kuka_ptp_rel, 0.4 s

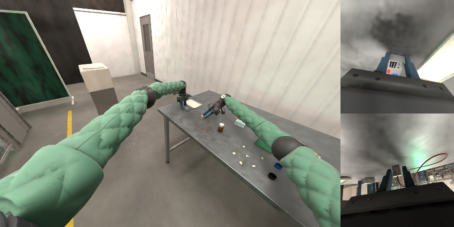R joints 71 17 -65 49 111 -90 91, 979 -38 25, -32 67 -67, -90 -44 0, 28. L joints 90 9 -117 28 125 -80 75, 1087 155 17, -9 -16 -98, 87 -49 0, 39. Torso joints 641. Camera 155 24 570, 80 23 -55, 27 -96 0

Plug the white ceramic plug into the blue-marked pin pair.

R: PTP_REL {A1 6.52, A2 2.20, A3 -6.93, A4 7.33, A5 -11.73, A6 0.25, A7 7.34}
L: PTP_REL {A1 0.04, A2 0.07, A3 0.00, A4 0.16, A5 -0.01, A6 0.05, A7 0.06}
L: GRIP(0.5)
